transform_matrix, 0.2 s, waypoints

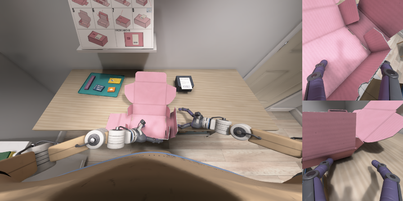R 356 -169 885, 42 81 -41, 89 -46 0, 99, tips 0 -59 147, 0 58 147. L 255 -3 877, 31 -59 -74, -67 -69 28, 126, tips 0 73 147, 0 -74 147. Base. Head 0 56. Camera 84 -3 1472, 56 0 -83, 0 -100 0
right matrix: 0.187 0.887 0.423 0.356 0.366 -0.462 0.808 -0.169 0.912 0.004 -0.411 0.885; gripper: 0.099; thumb: 0.000 -0.059 0.147; index: 0.000 0.058 0.147
left matrix: 0.677 -0.668 0.307 0.255 -0.412 -0.691 -0.594 -0.003 0.610 0.276 -0.743 0.877; gripper: 0.126; thumb: 0.000 0.073 0.147; index: 0.000 -0.074 0.147
base: 0.000 0.000 0.000
head: 0.002 0.978

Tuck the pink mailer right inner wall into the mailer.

right matrix: 0.194 0.929 0.315 0.378 0.361 -0.366 0.858 -0.155 0.912 -0.053 -0.406 0.886; thumb: 0.000 -0.058 0.147; index: 0.000 0.057 0.147
left matrix: 0.708 -0.646 0.284 0.253 -0.392 -0.694 -0.604 -0.001 0.587 0.316 -0.745 0.869; thumb: 0.000 0.071 0.147; index: 0.000 -0.073 0.146
